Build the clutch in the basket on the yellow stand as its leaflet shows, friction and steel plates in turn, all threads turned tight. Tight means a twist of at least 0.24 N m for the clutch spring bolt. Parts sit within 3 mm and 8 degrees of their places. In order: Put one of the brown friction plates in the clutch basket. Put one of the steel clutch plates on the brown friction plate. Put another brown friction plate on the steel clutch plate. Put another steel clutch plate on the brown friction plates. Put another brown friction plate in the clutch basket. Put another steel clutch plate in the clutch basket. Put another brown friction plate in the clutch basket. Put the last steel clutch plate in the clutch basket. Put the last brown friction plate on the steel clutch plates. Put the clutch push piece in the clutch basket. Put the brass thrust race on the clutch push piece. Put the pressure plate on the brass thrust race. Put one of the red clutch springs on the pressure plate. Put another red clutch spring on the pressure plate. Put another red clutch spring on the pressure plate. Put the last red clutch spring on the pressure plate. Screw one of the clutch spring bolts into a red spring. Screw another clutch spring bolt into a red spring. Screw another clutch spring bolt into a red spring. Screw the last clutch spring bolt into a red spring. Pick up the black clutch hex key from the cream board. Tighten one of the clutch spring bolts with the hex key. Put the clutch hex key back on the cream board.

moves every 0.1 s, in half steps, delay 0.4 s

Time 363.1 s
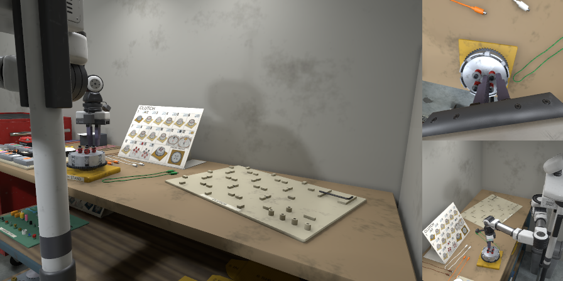C509 R388550503501600500600499509015e327487437

R500500500500400500500
R500500500500400500500
R500500500500400500500
R500500500498400501500
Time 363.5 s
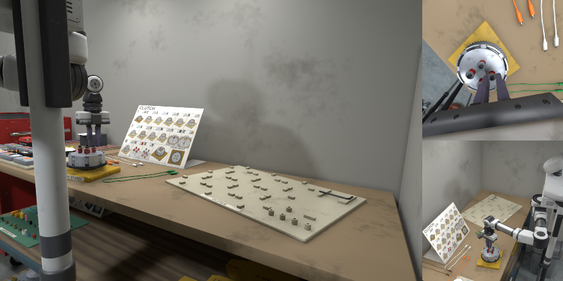C509 R388550503501600500567499575015e327486437

R500500500497398499500
R500500500499398498500
R500500500500400500500e499496496
R500500500498400501500
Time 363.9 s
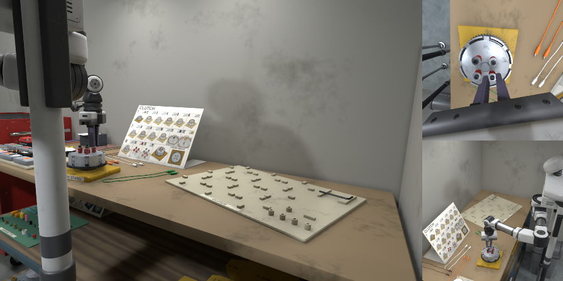C509 R388550503501600501498499600015e327484437

R500500500498400501500
R498500501500398500500
R500500500500398500500
R500500500498400501500
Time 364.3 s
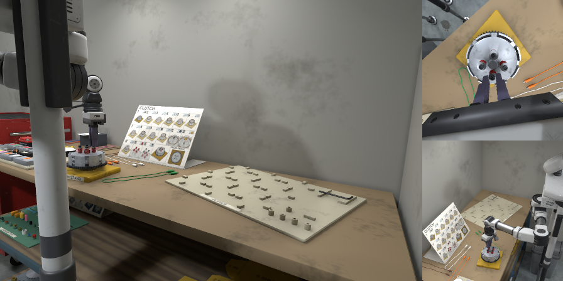C509 R388550503502600500436501577015e327482437

R500500500498408501500e503490503
R500500500500442500500
R500500500500478500500
hold
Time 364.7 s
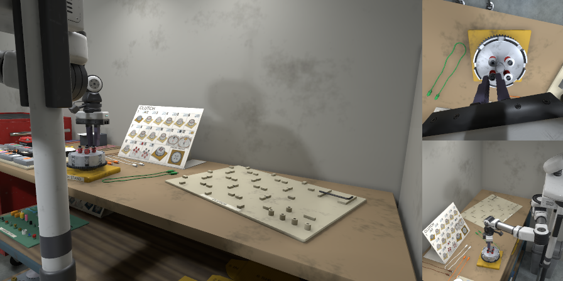C509 R388550503502600501400502503015e327480437

R500500500500500500485
hold
hold
hold
